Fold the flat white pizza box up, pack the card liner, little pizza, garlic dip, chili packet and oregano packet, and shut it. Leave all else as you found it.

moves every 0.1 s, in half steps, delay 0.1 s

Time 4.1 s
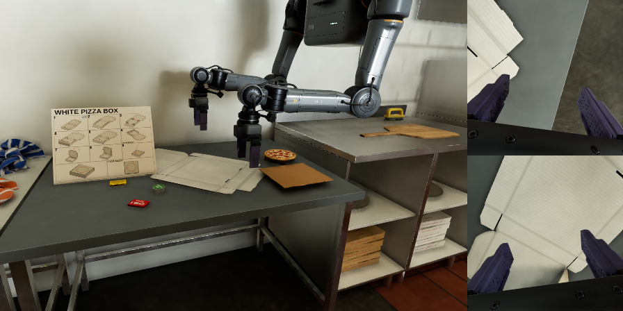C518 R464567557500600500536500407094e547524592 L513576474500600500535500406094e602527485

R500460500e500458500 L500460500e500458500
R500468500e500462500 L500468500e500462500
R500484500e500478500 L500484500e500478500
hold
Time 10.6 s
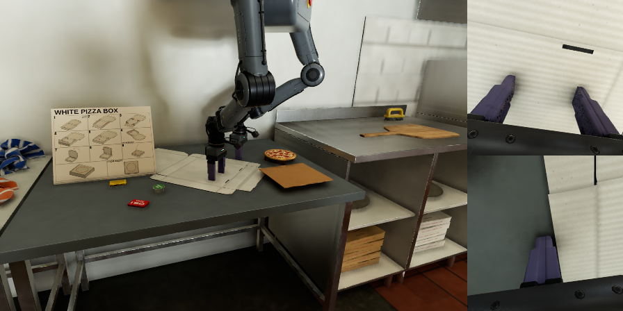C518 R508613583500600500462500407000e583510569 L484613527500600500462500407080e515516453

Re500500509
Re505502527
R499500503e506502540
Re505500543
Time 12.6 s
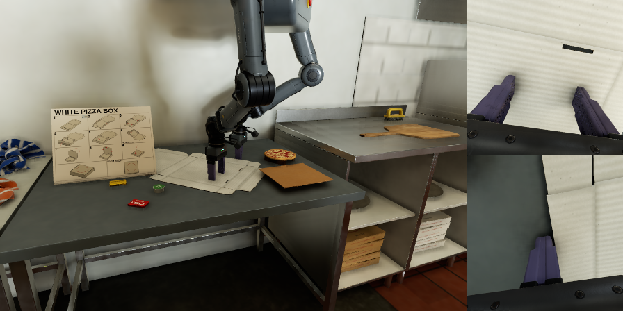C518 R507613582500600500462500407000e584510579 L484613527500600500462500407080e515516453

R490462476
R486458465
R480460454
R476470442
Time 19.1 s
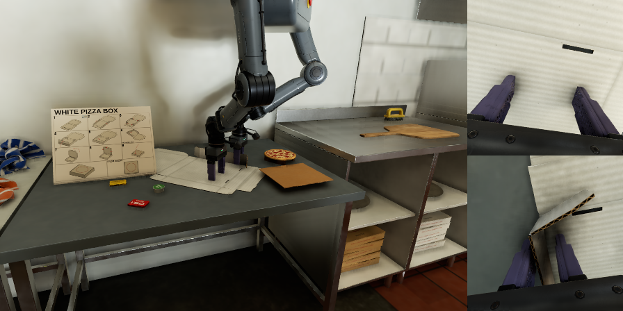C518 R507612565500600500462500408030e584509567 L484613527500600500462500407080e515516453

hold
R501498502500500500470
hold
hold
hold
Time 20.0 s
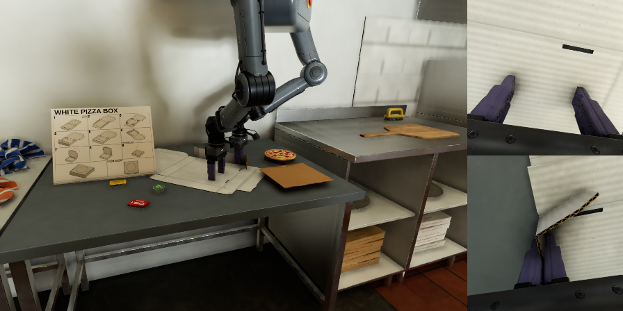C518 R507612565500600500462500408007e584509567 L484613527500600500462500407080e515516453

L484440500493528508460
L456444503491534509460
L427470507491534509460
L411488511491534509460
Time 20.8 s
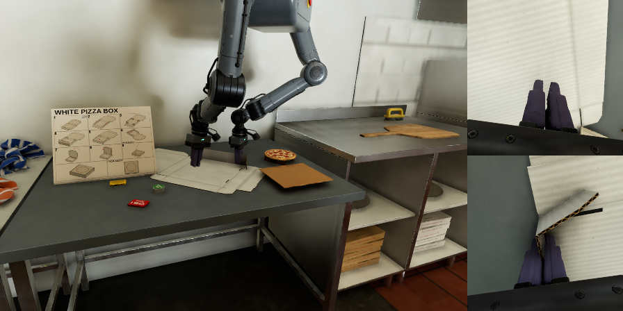C518 R507612566500600500462500408007e584509567 L461602529486599492429484431009e494516454

L406500511491532509500
L407502513491534509500
L410506510491532509500
L419524505494524506500
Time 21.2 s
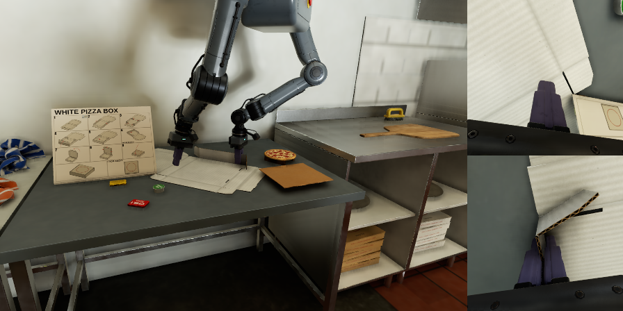C518 R507612566500600500462500408007e584509567 L438603532476596489414474456000e481514460

L433542497497516504500
L459536495499508503500
L481520494
L495510498
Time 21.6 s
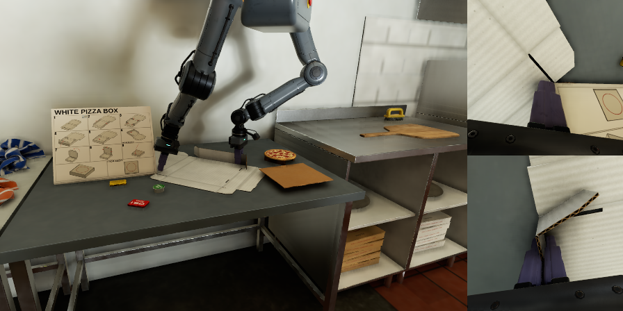C518 R507612566500600500462500408007e584509567 L424609532471595490410469468000e473512467

L499504498
hold
hold
R504500503 L498500496
R509500504 L495500496
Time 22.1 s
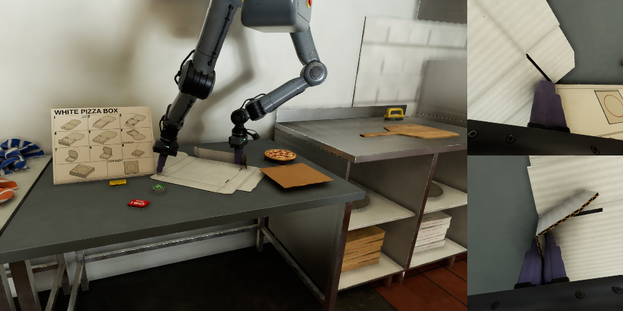C518 R507612566500600500462500408007e584509567 L423611532471595490410469468000e473512468

R514502506 L493502495
R520502508 L491502496
R524502510 L488502495
R526502511 L486502494
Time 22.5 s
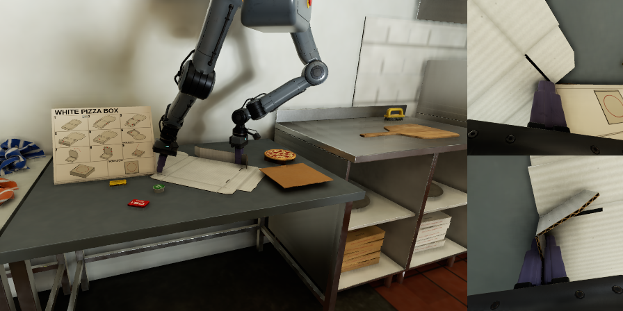C518 R508611566498600499462498408007e585509566 L423611532472595490410470469000e473512467

L484502491
hold
R521504509
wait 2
R526504511 L481502490
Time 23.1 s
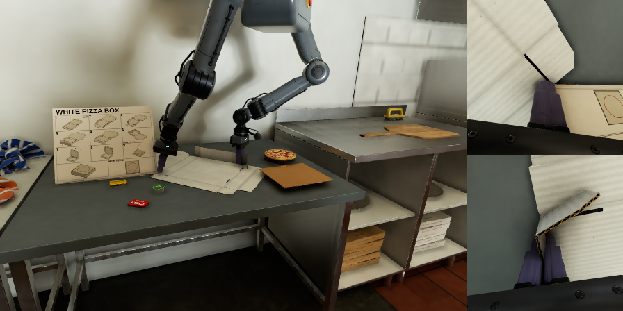C518 R508611566498600498462497408007e586508566 L423610532473596491409471469000e473512468

R530504514 L478502489
R534504513 L477502487
R537504514 L475502486
R541506517 L472502486
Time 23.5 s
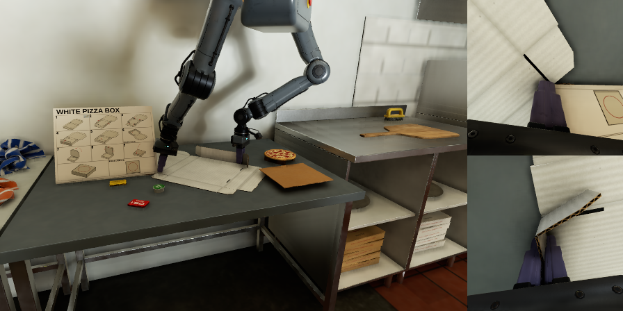C518 R509611566497600497462496408008e587508565 L423610533473596491409472469000e473512468

R542506519 L468502483
hold
R539508518
hold
hold
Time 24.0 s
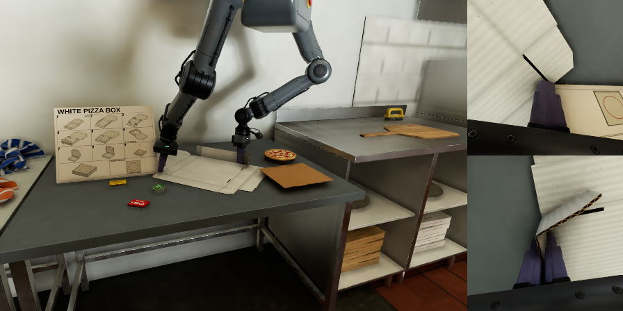C518 R510611567496600496462495408008e588507564 L424610533474596492409473470000e474512468

R541508517
hold
R543508518 L465502480
R544508519
R546508518
R546510518 L462502480
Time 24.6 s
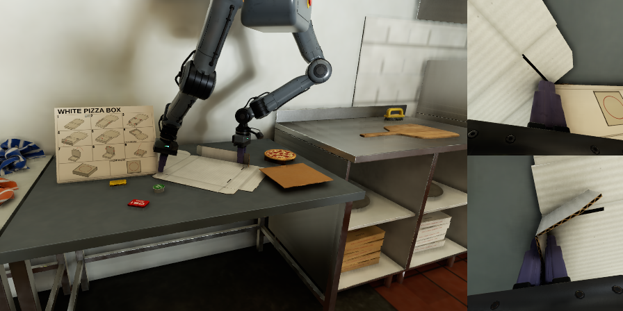C518 R510611567496600496462495408008e588507564 L424610533475596492408473470000e474512468

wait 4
R544508519
hold
hold
hold
R546510518 L459502479
hold
hold
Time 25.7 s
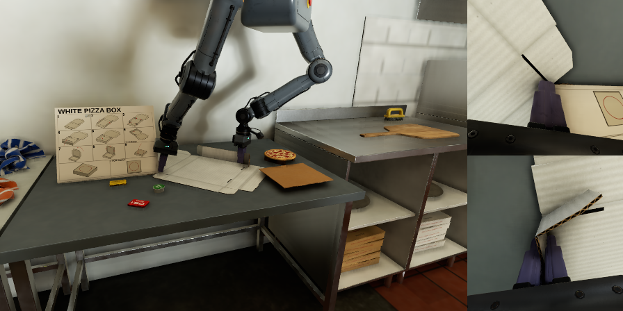C518 R510611567495600496462495408008e589507564 L424610533475596492408474470000e474512468

hold
hold
hold
hold
hold
hold
R547510520
hold
hold
hold
L458502477
hold
hold
hold
R549510519
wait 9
R549510519
hold
hold
hold
hold
hold
R550510521
hold
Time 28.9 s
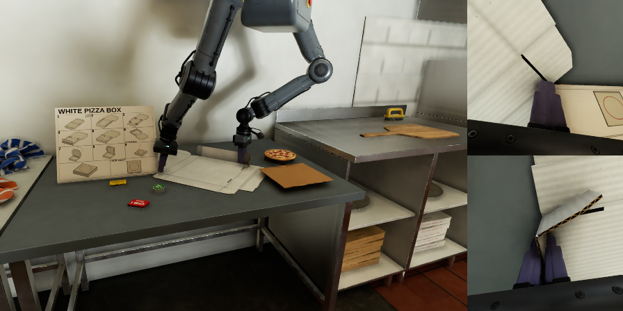C518 R510611567495600496462494408008e589506564 L424610533475597492408474470000e474512468

hold
hold
hold
hold
hold
hold
hold
hold
hold
hold
hold
hold
hold
hold
hold
hold
hold
hold
hold
R550510521
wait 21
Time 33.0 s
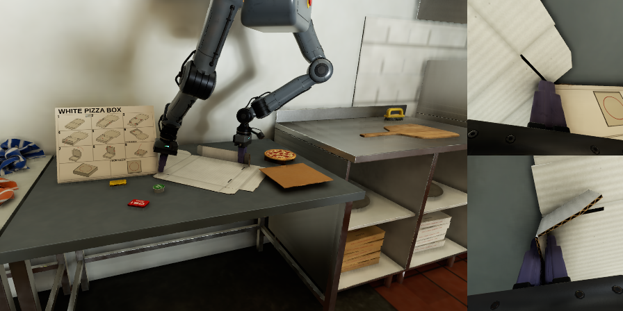C518 R511610567494600496462494408008e589506564 L424610533475597492408474470000e474512468

hold
hold
hold
hold
hold
hold
hold
hold
hold
hold
R549510519
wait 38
R549510519
hold
hold
hold
hold
hold
hold
hold
hold
hold
hold
hold
hold
hold
hold
hold
hold
R549510519
hold
hold
hold
hold
hold
hold
hold
hold
R541510517 L451502476
R529510512 L447500476
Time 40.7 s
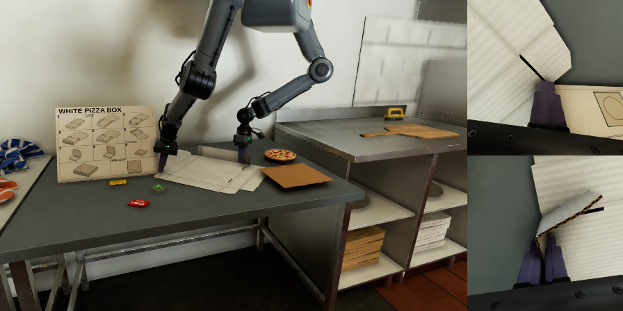C518 R511610567495600496462495408008e590506564 L424611533475597492408474470000e474512468

R512510505 L440502473
R496510497 L437500470
R486508494 L439500471
R479506491 L443500474
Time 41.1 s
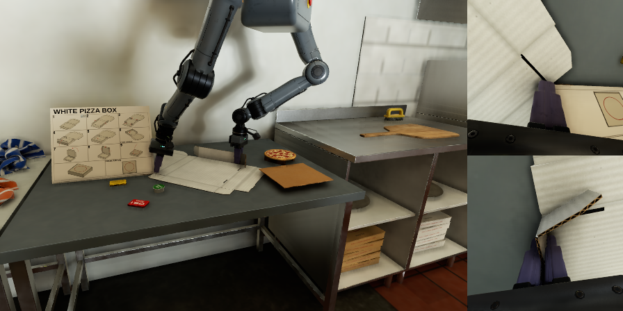C518 R505611565496600498461496408008e585508565 L419611531474596491409473469000e472512468

R477506492 L450500479
R479504491 L459500483
R486504494 L470500486
R491504496502500495527 L479496491
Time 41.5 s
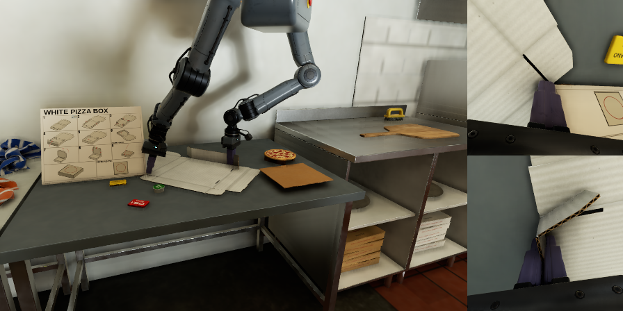C518 R498611562498600499461499408007e577512566 L412611529473596490410471469000e469510469

R499502498 L495472496
L508442502
L517430507
R500494500 L526436502
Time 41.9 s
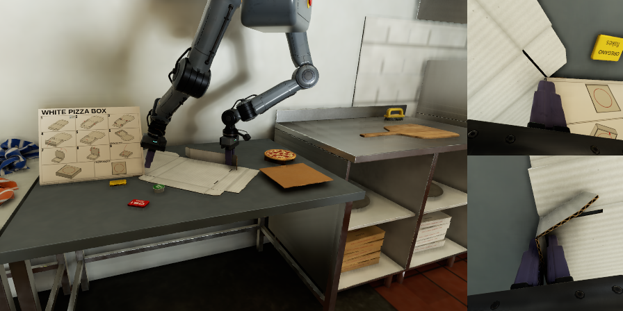C518 R497612562499600500461500408019e575513567 L412602528471595490410470468000e469511465

R498458501 L541464476502490499500
R500422500 L561492445504480495500
R503414501 L571504433505476493500
R497426495500500500540 L571504433507476492500
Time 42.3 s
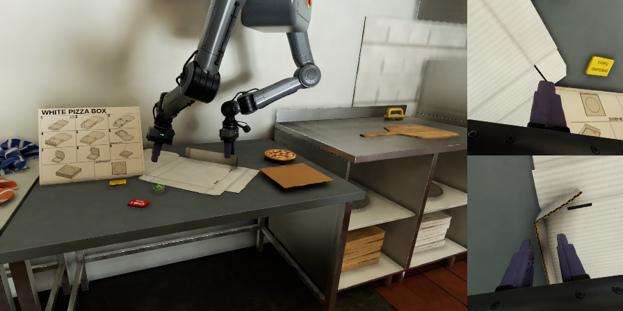C518 R497600562500600500462500408034e578512570 L423596521474596489413472459000e477513454

R474458468500500500540 L569504434508476494500
R452492440500500500540 L567504430506476494500
R439514428500500500540 L566502428505476493500
R443528435500500500526 L566504433505476493500
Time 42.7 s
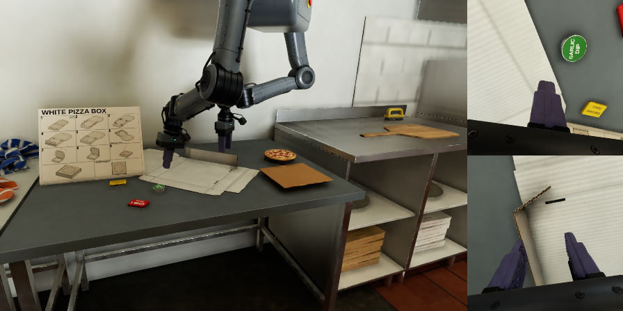C518 R490593553499600500462500408061e573514577 L438597506481598491421479442000e492513440

R460554455 L570508436505476493500
R479574473 L567512435505476493500e566480458
R493568488 L557534445506476494500e553484472
R498550496500500500500 L544554459506476494500e540494494
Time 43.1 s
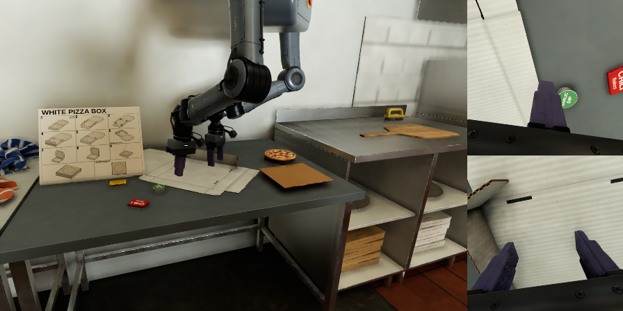C518 R482604545500600500461500408080e561516567 L451598493488599492431486429000e508510430

R501534502 L526556481507476492500
R501522502 L509546495508476494500
R499516503 L501534502506476494500
R499512503 L501522502505478493500
